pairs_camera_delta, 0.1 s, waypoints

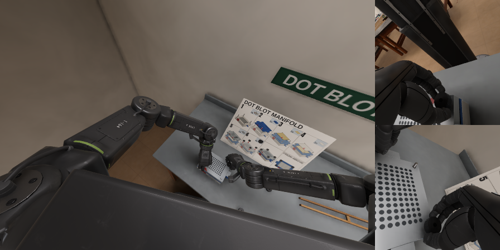R 224 209 666, 1 55 83, -15 -82 55, 21, tips 12 21 105, 21 55 105, 5 55 105, -8 33 49, -18 33 44. L 72 205 668, 0 55 84, 10 -83 55, 22, tips 11 -22 105, 20 -57 105, 5 -55 105, -8 -33 50, -18 -34 45. Base. Camera 750, 0 -55 -83

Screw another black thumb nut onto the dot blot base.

R: position x=-1 y=+0 z=-1 rotation rx=-0.1 ry=-18.8 rz=-28.3 grip=+9 thumb thumb_x=+0 thumb_y=-6 thumb_z=+0 index index_x=+0 index_y=+7 index_z=+0 middle middle_x=+0 middle_y=+6 middle_z=+0 ring ring_x=+0 ring_y=+0 ring_z=+0 little little_x=+0 little_y=+0 little_z=+0 | L: position x=-1 y=+0 z=+1 rotation rx=-0.1 ry=-18.2 rz=-28.2 grip=+9 thumb thumb_x=+1 thumb_y=+6 thumb_z=-1 index index_x=+0 index_y=-6 index_z=+0 middle middle_x=+0 middle_y=-6 middle_z=+0 ring ring_x=+0 ring_y=+0 ring_z=+0 little little_x=+0 little_y=+0 little_z=+0 | base forward=+0 left=+0 turn_left=+0.0
